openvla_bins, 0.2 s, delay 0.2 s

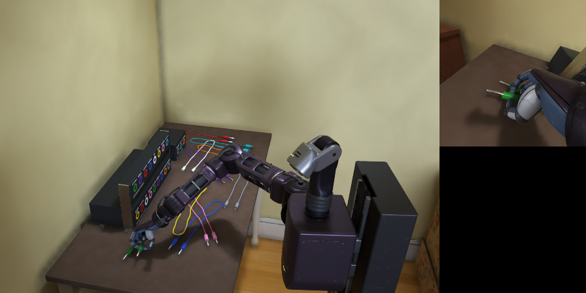R -277 359 1465, -15 99 7, -95 -16 27, 3, tips 14 26 90, 18 47 92, 5 37 55, -8 33 49, -18 33 45. Base. Camera 1054, 1 -88 -48

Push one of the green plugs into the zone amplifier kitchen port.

128 128 128 128 128 128 0 128 128 128 128 128 128 128 128 128 128 129 128 128 129 128 128 128 128
